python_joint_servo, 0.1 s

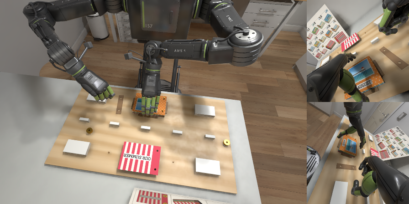R joints 78 65 -80 113 101 -58 -27, 426 -195 89, -1 0 -100, 34 94 0, 21, tips 17 22 107, 17 72 108, 6 43 74, -10 41 66, -22 40 59. L joints 97 15 -107 121 53 -85 116, 398 -13 55, -2 -4 -100, -100 -5 2, 96, tips 13 22 117, 21 -119 116, 4 -119 118, -13 -120 114, -28 -113 96. Torso joints 330. Base. Camera 777 59 636, -54 -6 -84, -14 99 2
right.servo_j([1.359, 1.133, -1.388, 1.966, 1.766, -1.012, -0.472])
right.gripper.move(0.021)
right.move_thumb(0.017, 0.022, 0.107)
right.move_index(0.017, 0.072, 0.108)
right.move_middle(0.006, 0.043, 0.074)
right.move_ring(-0.010, 0.041, 0.066)
right.move_little(-0.022, 0.040, 0.059)
left.servo_j([1.687, 0.259, -1.876, 2.109, 0.921, -1.479, 2.019])
left.gripper.move(0.096)
left.move_thumb(0.013, 0.022, 0.117)
left.move_index(0.021, -0.119, 0.116)
left.move_middle(0.004, -0.119, 0.118)
left.move_ring(-0.013, -0.120, 0.114)
left.move_little(-0.028, -0.113, 0.096)
torso.move(0.330)
base.move(0.000, 0.000, 0.000)

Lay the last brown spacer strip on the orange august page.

right.servo_j([1.357, 1.133, -1.389, 1.965, 1.764, -1.010, -0.473])
right.move_thumb(0.016, 0.022, 0.107)
right.move_ring(-0.010, 0.040, 0.065)
left.servo_j([1.735, 0.278, -1.840, 2.075, 0.985, -1.459, 1.952])
left.move_thumb(0.014, 0.023, 0.117)
left.move_index(0.021, -0.118, 0.116)
left.move_middle(0.004, -0.118, 0.118)
left.move_ring(-0.013, -0.119, 0.114)
left.move_little(-0.028, -0.116, 0.093)
torso.move(0.331)
